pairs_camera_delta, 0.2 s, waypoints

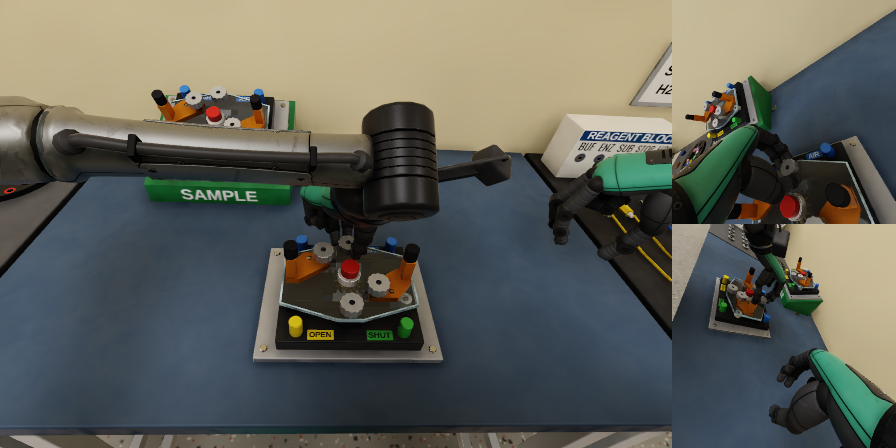R 304 20 401, -7 73 68, -82 -43 38, 33, tips 15 23 124, 23 71 125, 7 71 125, -10 40 66, -21 39 60. L 13 25 431, -7 71 70, 29 69 -67, 16, tips 23 -32 124, 23 -66 126, 5 -60 125, -10 -41 57, -22 -41 52. Base. Head -16 32. Camera 380, 6 -73 -68

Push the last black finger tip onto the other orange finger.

R: position x=+0 y=+0 z=+0 rotation rx=+0.0 ry=-0.2 rz=-0.2 grip=+1 thumb thumb_x=-1 thumb_y=+1 thumb_z=+0 index index_x=+0 index_y=-1 index_z=+0 ring ring_x=+0 ring_y=+0 ring_z=+0 little little_x=+0 little_y=+0 little_z=+0 | L: position x=+2 y=-1 z=+2 rotation rx=+0.7 ry=-1.8 rz=-2.4 grip=-14 thumb thumb_x=-1 thumb_y=-3 thumb_z=-1 index index_x=+0 index_y=+2 index_z=+0 middle middle_x=+0 middle_y=+1 middle_z=-1 ring ring_x=+0 ring_y=+0 ring_z=+0 little little_x=+0 little_y=+0 little_z=+1 | base forward=+0 left=+0 turn_left=-0.1 | head pan=-0.2 tilt=-0.1
